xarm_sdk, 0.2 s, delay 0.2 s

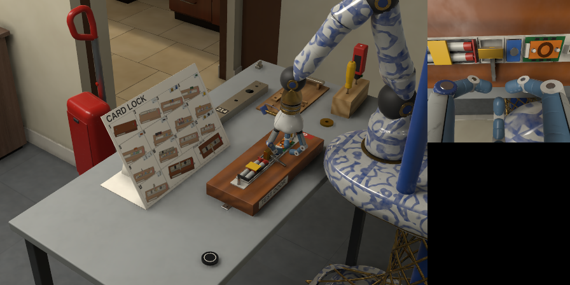R 309 179 94, 1 0 -100, -52 -86 -1, 24, tips 0 -20 132, 17 10 132, -17 10 133. Base. Camera -428 1508 1151, 50 -66 -56, -79 -61 0
arm.set_servo_cartesian([308.9, 178.5, 93.7, -179.6, -0.5, -31.0])
arm.set_gripper_position(142)
arm.move_thumb(0.0, -20.2, 132.4)
arm.move_index(17.1, 9.9, 132.4)
arm.move_middle(-16.9, 10.0, 132.5)
base.move(0.0, 0.0, 0.0)

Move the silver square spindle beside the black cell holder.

arm.set_servo_cartesian([299.2, 186.0, 68.4, -179.4, -0.1, -30.5])
arm.set_gripper_position(144)
arm.move_thumb(0.0, -20.1, 132.5)
arm.move_index(17.4, 9.7, 132.2)
arm.move_middle(-17.7, 9.7, 132.2)
